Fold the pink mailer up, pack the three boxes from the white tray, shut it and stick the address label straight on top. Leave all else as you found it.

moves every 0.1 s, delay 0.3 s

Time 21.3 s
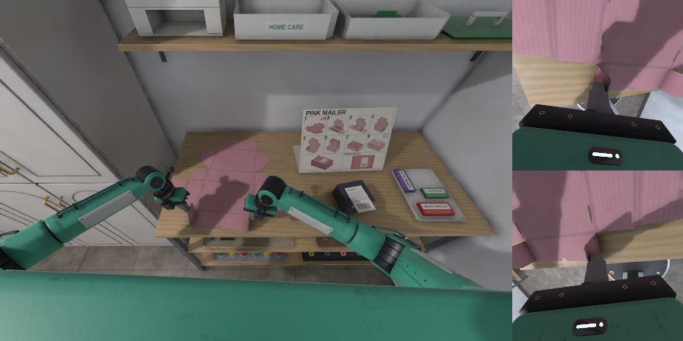C552 R496679335469595504594531489000e592634285 L435678342531595496594469489000e363609271 E502552

R487513501 L515514497
R491507500 L510507498
hold
R499501499500500501500
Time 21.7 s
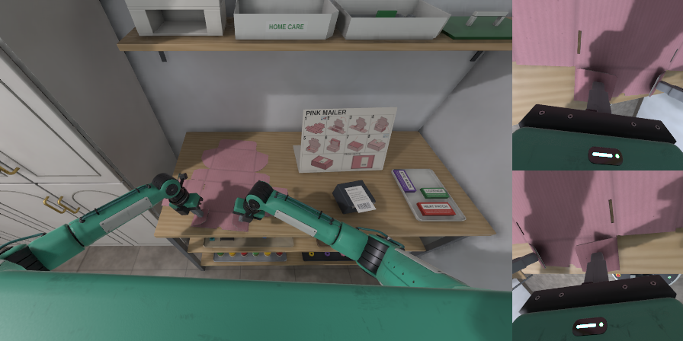C552 R486687336467594504594534489000e584636285 L445686340534594496593466489000e369616272 E502552

R500499499 L501499499
R506491498500500499500 L495491500500500501500
R513481498499500496500 L488480501501500504500
R519471498499500490500 L483470502501500511500
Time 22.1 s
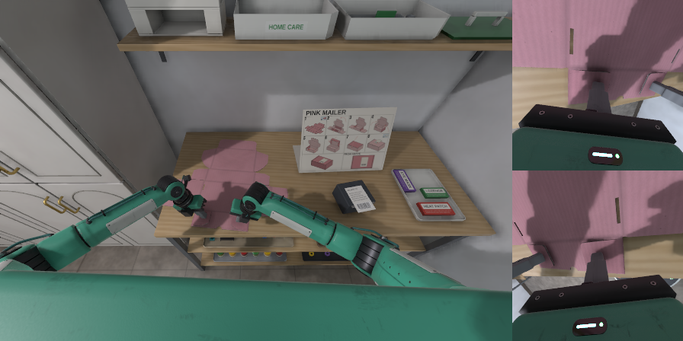C552 R484689336467594504594533489000e581637285 L447688340534594496594466489000e370617272 E502552

R520466497498500484500 L482466502502500516500
R523463501498500481500 L480464506502501518500
R527465507498500482500 L476465513502500518500
R532475521498500487500e504478525 L475475528501500514500
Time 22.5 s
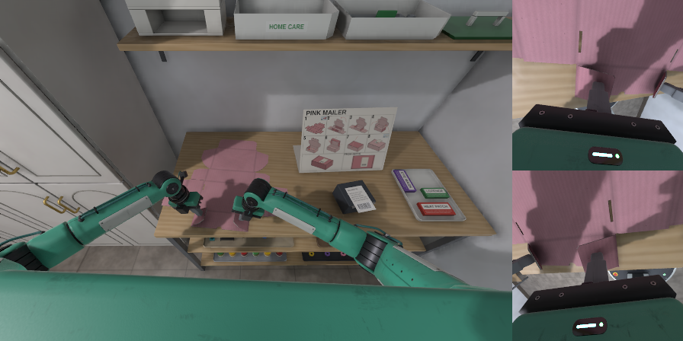C552 R488682335473596503596527489000e584635288 L443680341526596497596473489000e368613273 E502552

R535488535499500492500 L476488541501500508500
R537497544 L478497550
R534501545 L480501552
R532505546 L482505552
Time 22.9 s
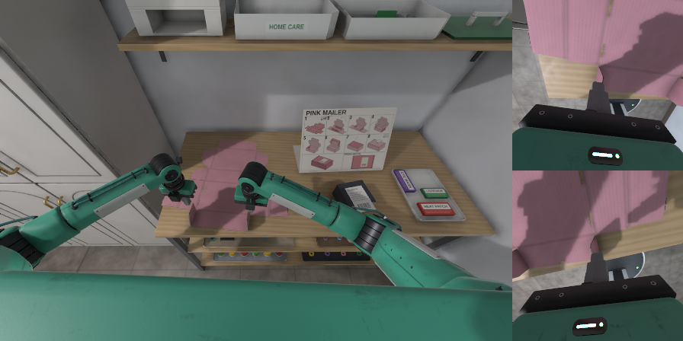C552 R499668339497600500599503488000e583627298 L433667347503600500599497488000e367608281 E502552

R529509546 L484509552e523498531
R525516546 L487516551
R521523546 L491522550501500501500
R518526546 L494526548
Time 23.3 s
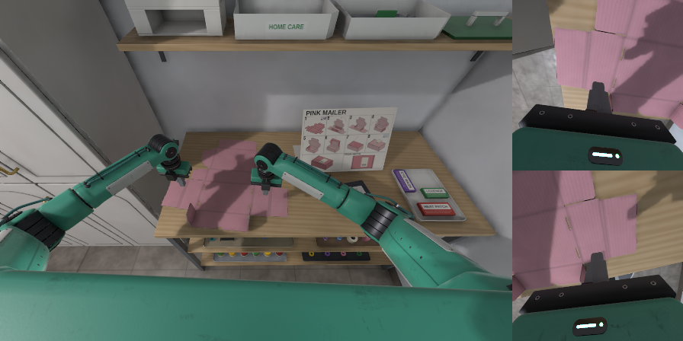C552 R513669358500600500599500488000e588621303 L424668369501600499599499488000e373607291 E502552

R516526542 L496525545
R510516525 L498516527
R504505507 L500505509
hold
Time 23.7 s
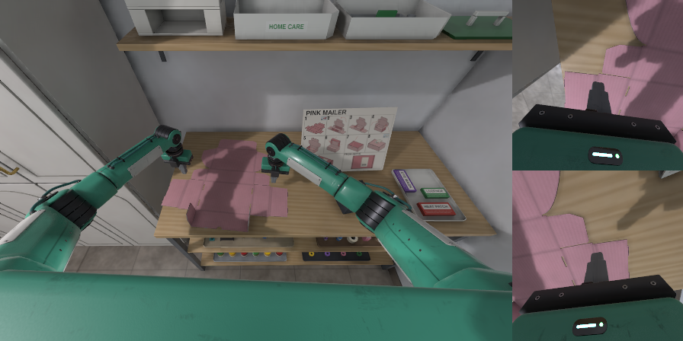C552 R523678379500600499599500488000e584616308 L419677390500600499599499488000e387607304 E502552

hold
hold
hold
R500500500 L502500500
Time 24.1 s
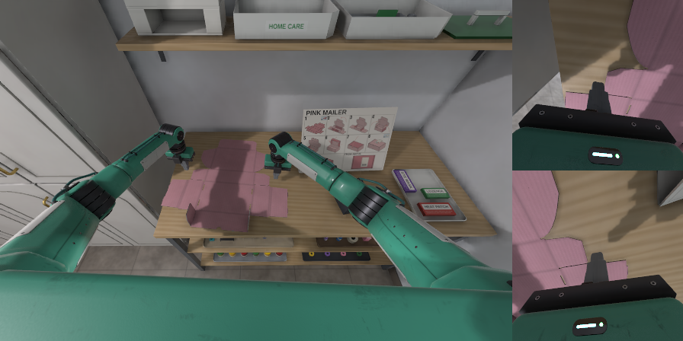C552 R525682385500600500599500488000e580615310 L418681398500600500599500488000e394607309 E502552

R500500500 L502500500
hold
hold
hold
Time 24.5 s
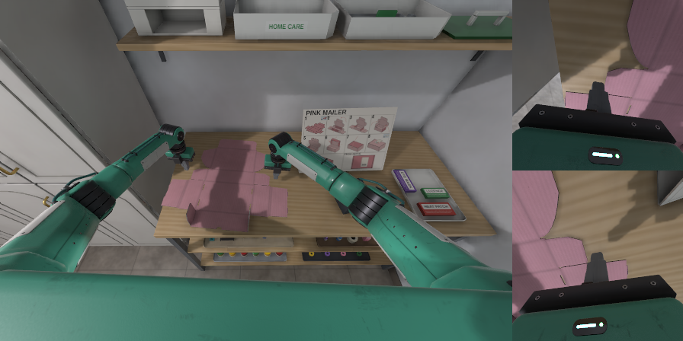C552 R525682385500600500599500488000e580615310 L419681398500600500599500488000e394607309 E502552

R497512500500499497500 L501511496501500503500
R494524501500499495500 L501523494501499505500
R493523500500499496500 L501524494500499504500
R497515499 L500516497
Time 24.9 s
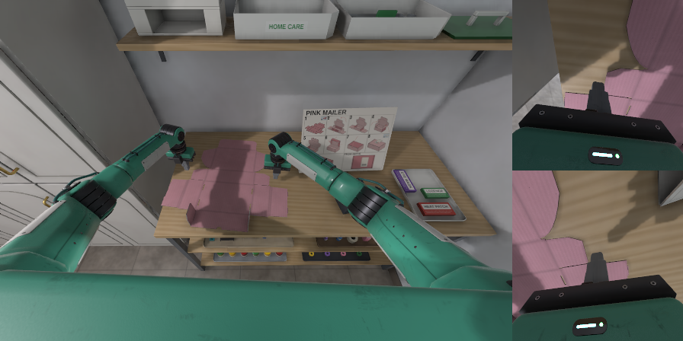C552 R525683386500600500599500488000e579615310 L419682398500600500599500488000e395607309 E502552

R497507499500500499500 L504507498
R495506499 L507503498
R493505499e490497504 L508503498
R491502499 L509499499
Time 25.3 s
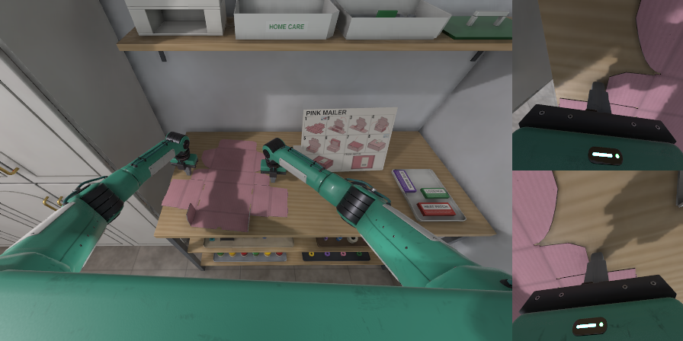C552 R523691386505600500599495489000e572615311 L419690397495600501599505489000e398610310 E502552

R490487499500500504500 L508484499500500498500
R491471499501500505500 L506468499500500496500
R487464499501500504500 L513464497e490489502
R486473498 L516473496500500498500
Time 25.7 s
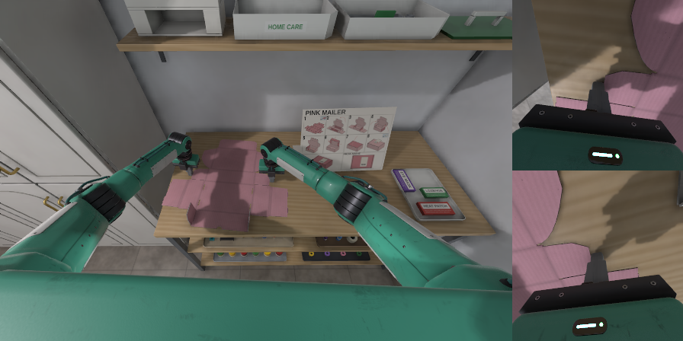C552 R521690387506600499599494489000e569614313 L421690397495600500599505489000e399610310 E502552

R503498498500500504500 L499498498499500496500
R521521497501500506500 L480521501499500494500
R521531497500500503500 L481530502500500498500
R506526498500500499500 L496526500
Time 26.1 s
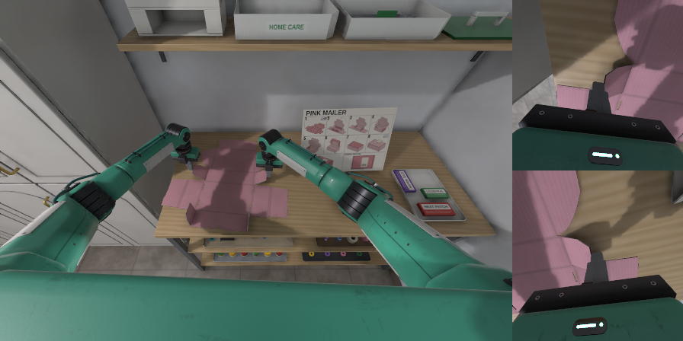C552 R517679387502600500599498489000e573612313 L425679396498600501599502490000e394607309 E502552

R494513499500500501500 L506513498500501500500
R490499499501500505500 L509499497500500496500
R490486500501500507500 L512484498500500494500
R490474500501500508500 L512472498499500493500
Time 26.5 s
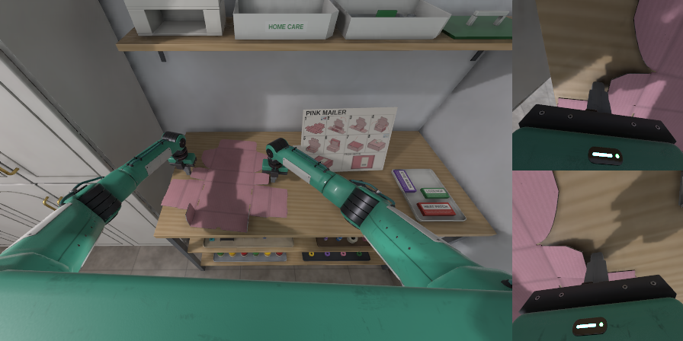C552 R522691386499600500599501489000e574616310 L419690396502600500599498489000e396610308 E502552

R485468501501500510500e508495503 L518468497499500490500
R478472501501500512500 L524472496499500487500
R469482502502500514500 L533482495498500486500
R461494503502500514500 L539493495498500486500
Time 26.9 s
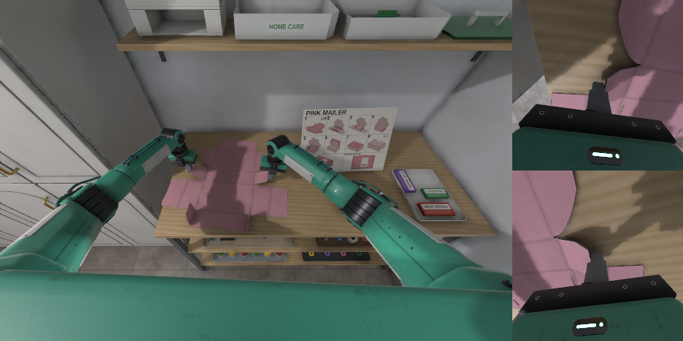C552 R518684386489599501599511489000e576616309 L424683396511599499599489489000e395609308 E502552

R459505503501500511500 L543506495499500490500
R461513503501500507500 L540514495499500494500
R471519502 L531519495500500497500
R482520501 L520520496e516505504
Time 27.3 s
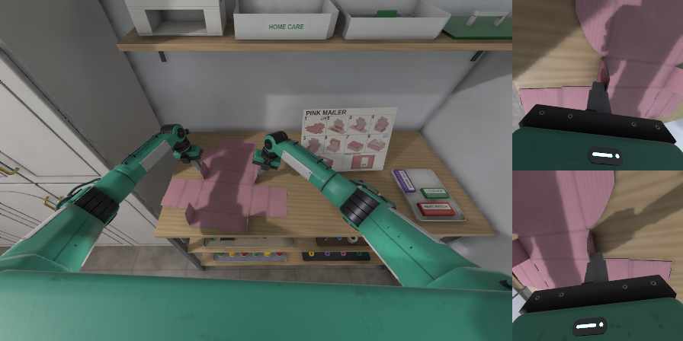C552 R503678388470595503595530490000e574617309 L438677395530595497595470490000e395611307 E502552

R486517500500500500500 L516517497e514503505
R486513500 L515512498500500500500
R491506500 L510506498
R497502499 L504502498
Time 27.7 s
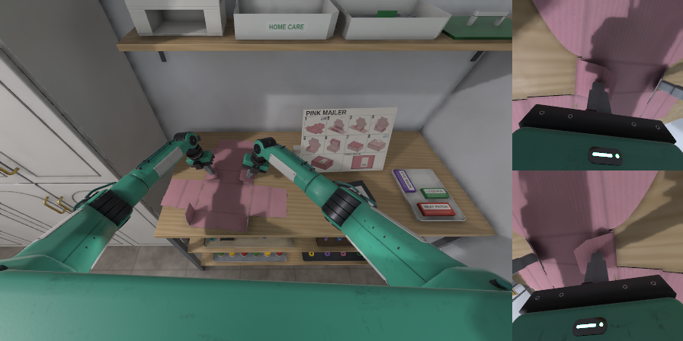C552 R492687389466594504593534490000e562617310 L450686393534594496594466490000e403615307 E502552

L504502498
R499500498 L502500498
R505492498500500499500 L496492499500500501500
R512482497500500496500 L489482500500500504500
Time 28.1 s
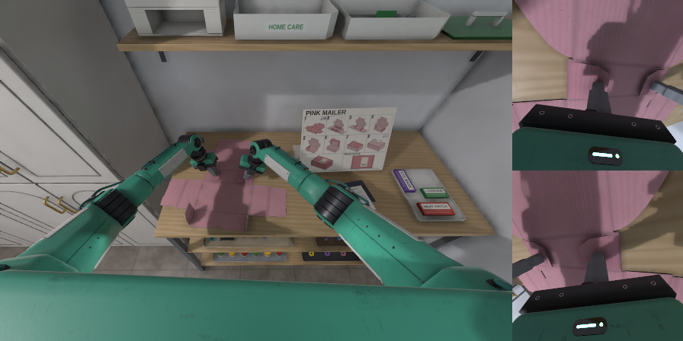C552 R489689390467594504594533490000e556615311 L452688394533594497594466490000e405616309 E502552

R518471497499500490500 L483470501501500510500
R520465495498500485500e509483513 L482464499502501516510
R522461491498500481500e509480514 L479460495503503519506
R524463483498500481500 L478460490503507519512
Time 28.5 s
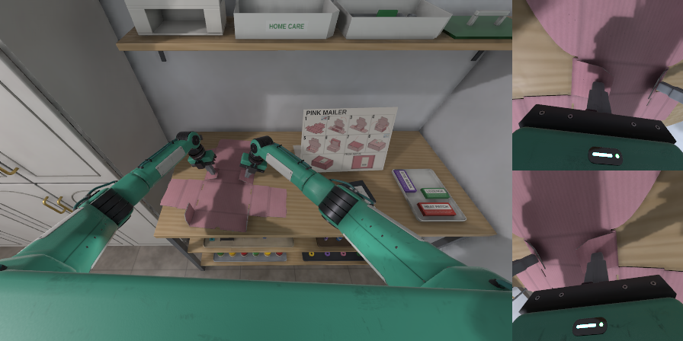C552 R492684389471596503595529489000e560616310 L449683393529596497595471490000e403615308 E502552

R516473468499499487500 L490472483503518511500
R506485453499500493500 L506488476502528502522
R499493444 L515497474502533497500
R495496442e518518483 L517498474502534496514
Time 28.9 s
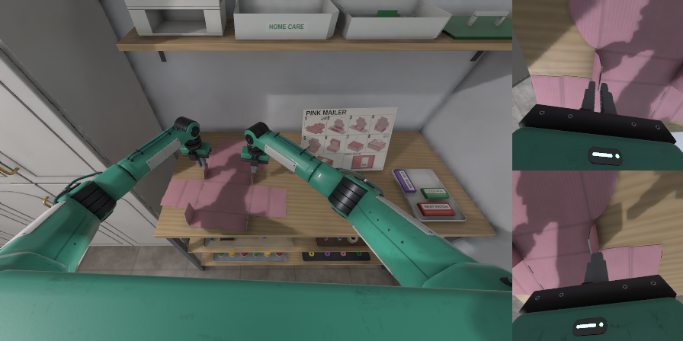C552 R501669384496600501599504489000e566610315 L441667391504600501598496481018e395608309 E502552

R494498442e516517483 L517498474502534495500
R494498442 L517499475501534495515
R495498443 L517502475501534496500
R494497443 L519506476502534496514
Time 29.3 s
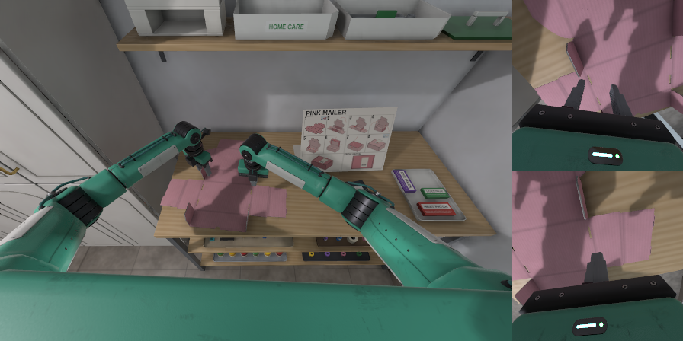C552 R500666362500600501599500489000e575617309 L446665381508600501578495437046e388607305 E502552

R494499443 L522516477503533496500e500503498
R494503444 L524525480504533497515
R495516450 L526532481505534497500
R496527460e503514481 L525532482505531497500
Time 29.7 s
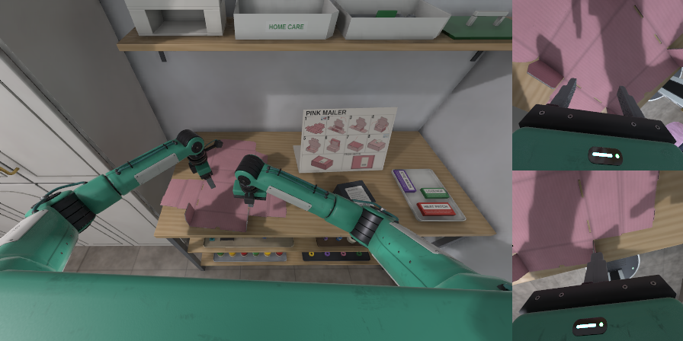C552 R497665338500600501599500489000e580625301 L454668371514599499537494407075e384607302 E502552

R498521476 L517521488503519498500
L507507496501507499500
hold
hold
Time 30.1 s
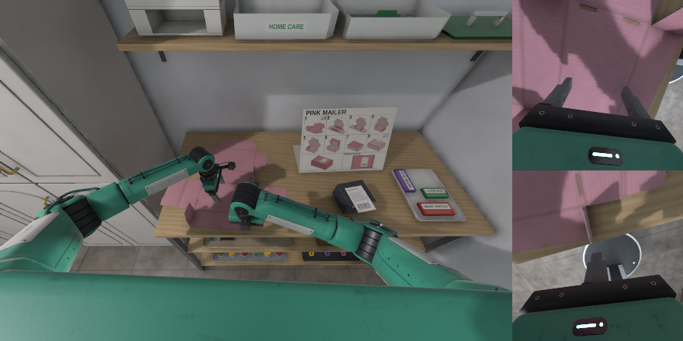C552 R494673319500600500599500489000e582632292 L464681363517599498492499400090e387611301 E502552

hold
hold
R501499498 L500498498
R501498498 L500497498
hold
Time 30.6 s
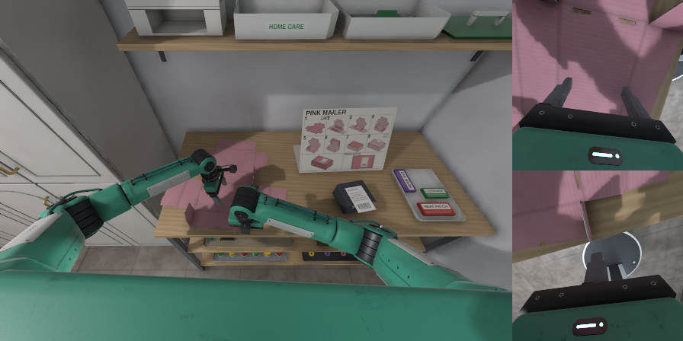C552 R494674319500600500599500489000e582633291 L465682363518598498489500401090e388612301 E502552

hold
L500499499
hold
R499505500 L498506499
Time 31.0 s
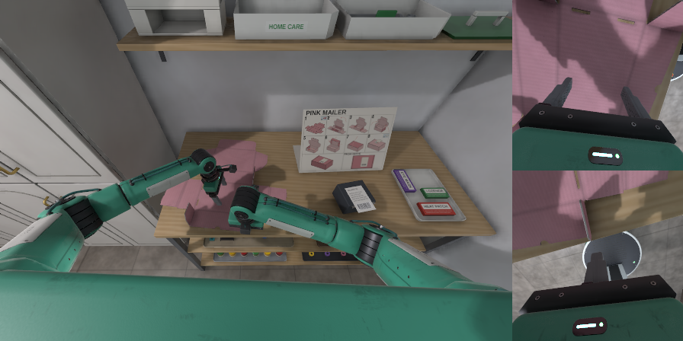C552 R494673318500600500599500489000e582633291 L464681363518598498490500401090e388611301 E502552

R497515502 L494518498
R496523503 L493526497500501500500
R498525503 L496524498
R500515504 L500516499
R501498508 L501512498
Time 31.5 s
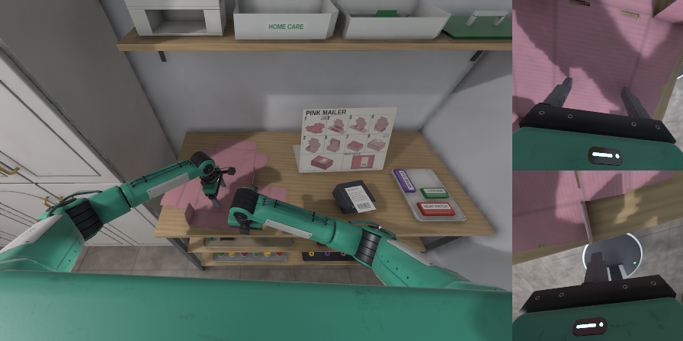C552 R493678319500600500599500489000e581633290 L462686363518598498489500401090e388612300 E502552

R501486513
R501481514
R501481516
R502482519
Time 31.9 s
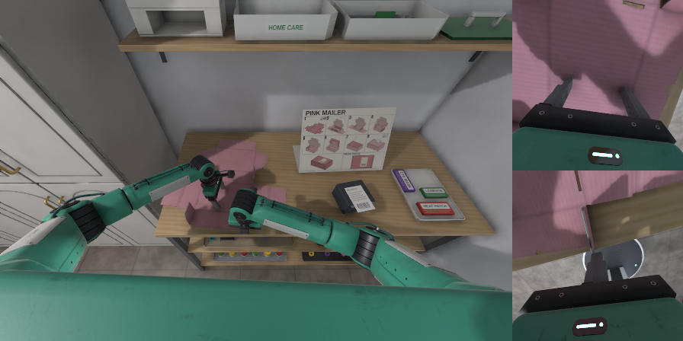C552 R493682323500600500599500489000e580634291 L462689364518598498489500401089e389614301 E502552

R503485522
R504488526e499488514
R504494528
R505498529
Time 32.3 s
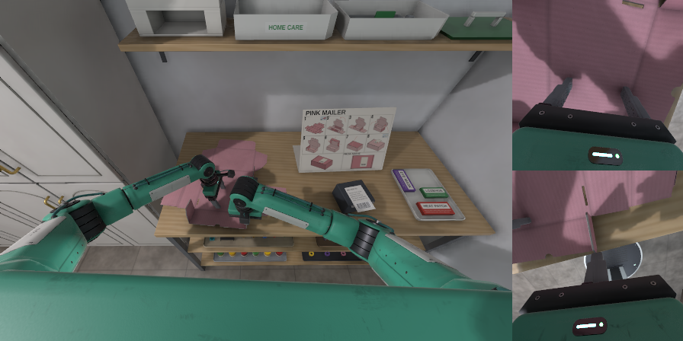C552 R493674329500600499599500490000e579631295 L462689364517598498489500401090e389614301 E502552

R505502528
R505506528
R505511527
R505517525
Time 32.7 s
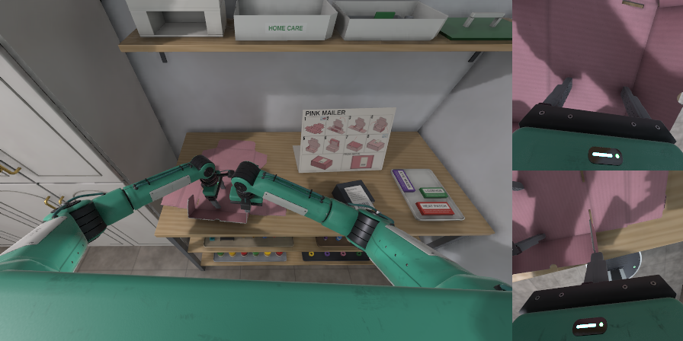C552 R494669340500600500599500489000e578627301 L462690365517598498489500401090e389614301 E502552

R503513511
R501504489
R500491487
R500478507
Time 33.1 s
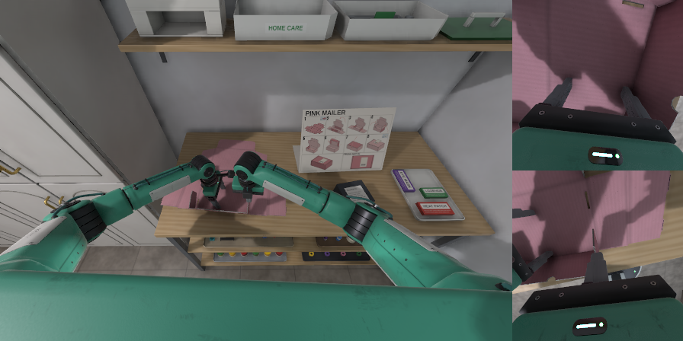C552 R495671351499600501599501489000e576624304 L462690364517598498489500401090e389614301 E502552

R501475532502500500500e494481520
R503487547503500500500
R507498554503500499500
R508501555503500499500
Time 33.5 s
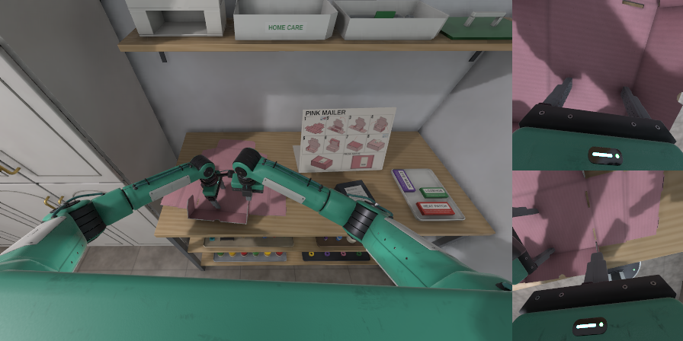C552 R495664351500600501599500489000e576623305 L462689364517598498489500401090e389614301 E502552

R508501556504500500500
R507501556504500500500
R508503555504500500500
R507506554504500500500
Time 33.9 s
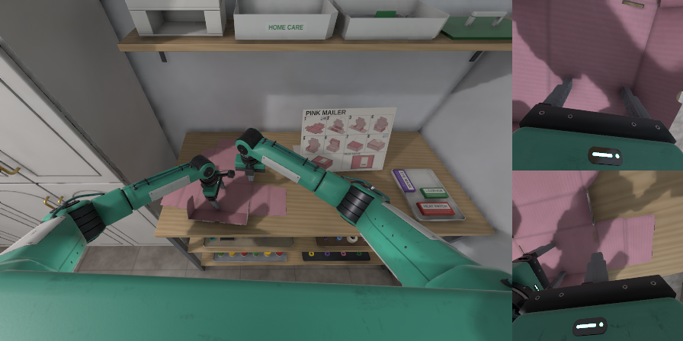C552 R498663373501600505599500489000e571614313 L462689364517598498489500401090e389614300 E502552

R507515547504500499500
R507527535505500499500
R506527521505500500500
R503515508
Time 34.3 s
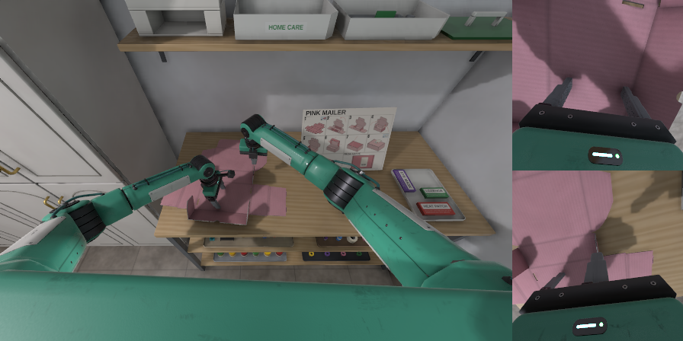C552 R500665396501600509599500489000e562606319 L462689364517598498489500401090e389614300 E502552

R501504502501500500500
hold
hold
hold
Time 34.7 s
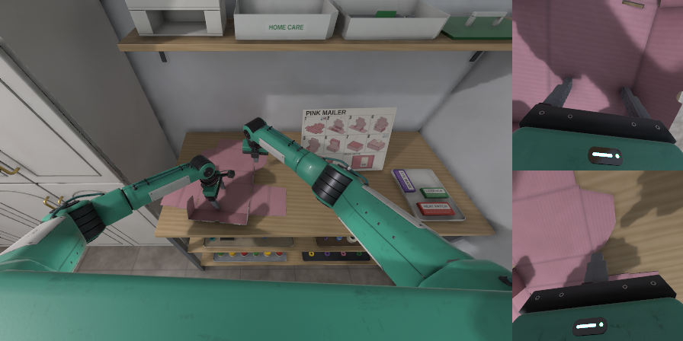C552 R502673404501599514599500489000e553603320 L462689364517598498489500401090e389614300 E502552

hold
hold
R500501500
hold
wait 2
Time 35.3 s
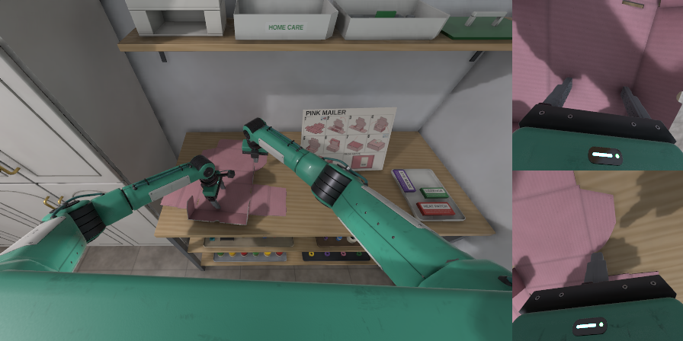C552 R502673404502599514599500489000e553603320 L462689364517598498489500401090e389614300 E502552

R500510501
R499521501
R499526499
R499523496
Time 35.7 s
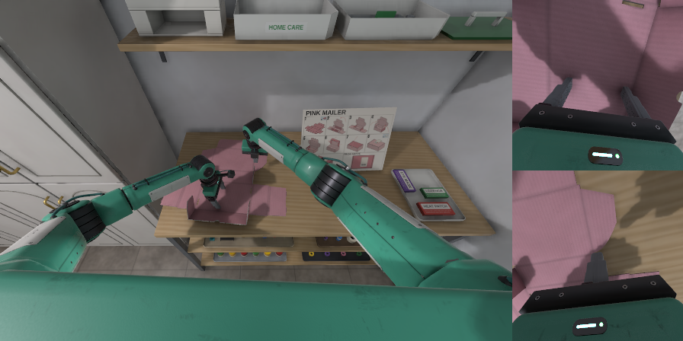C552 R502674404502599514599500489000e552603320 L462689364517598498489500401090e389614300 E502552

R500508492
R500491489e521507500
R500481487e527506501
R498480485
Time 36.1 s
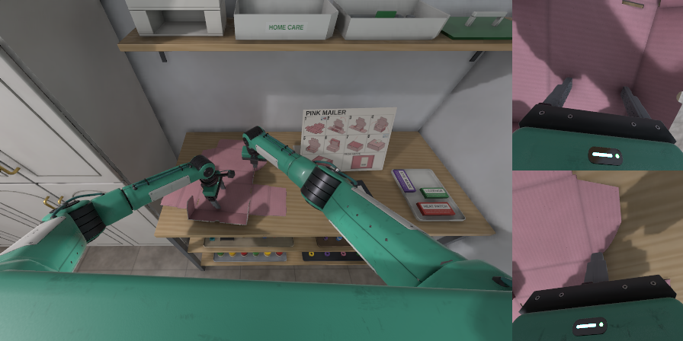C552 R501684403502599513599500489000e546603319 L462689364518598498489500401090e389614300 E502552

R496483481
R496486478
R496489475500500500500
R496492474502500500500
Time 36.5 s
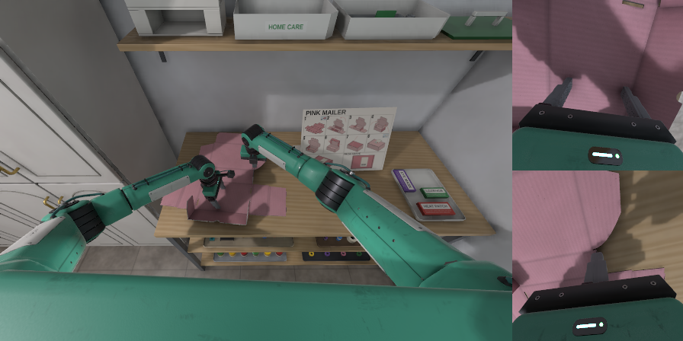C552 R500676398502599515599500489000e556606318 L462689364517598498489500401090e388614300 E502552

R497496472504500500500
R498499472506500499500
R498502472506500499500
R497506472506500499500
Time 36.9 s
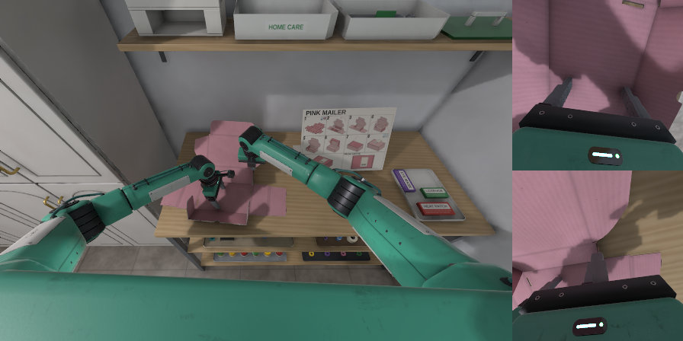C552 R499670389502598519599500489000e565610316 L462689364517598498489500401090e388614300 E502552

R497510474507500499500e513512488
R498513476507500500500 L500510498
R500515486 L499500498
R500514496 L497488499500500501504
